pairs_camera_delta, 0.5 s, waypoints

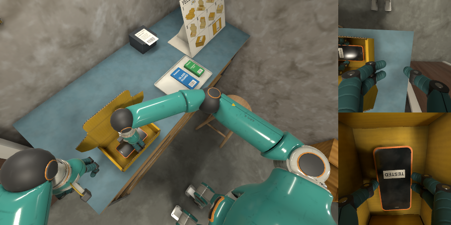R -161 123 677, -10 43 90, 77 61 -21, 62, tips 0 -39 145, 12 39 147, -12 39 147. L -260 200 471, -12 44 89, -62 66 -41, 33, tips 0 26 145, 12 -24 146, -12 -24 147. Base. Camera 1552, 11 -42 -90

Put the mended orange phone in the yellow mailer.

R: position x=+0 y=+3 z=+5 rotation rx=+0.1 ry=+0.0 rz=+0.0 grip=+19 thumb thumb_x=+0 thumb_y=-10 thumb_z=+0 index index_x=+0 index_y=+9 index_z=+0 middle middle_x=+0 middle_y=+10 middle_z=+0 | L: position x=+0 y=+0 z=+0 grip=-1 thumb thumb_x=+0 thumb_y=+0 thumb_z=+0 index index_x=+0 index_y=+0 index_z=+0 middle middle_x=+0 middle_y=+0 middle_z=+0 | base forward=+0 left=+0 turn_left=+0.0
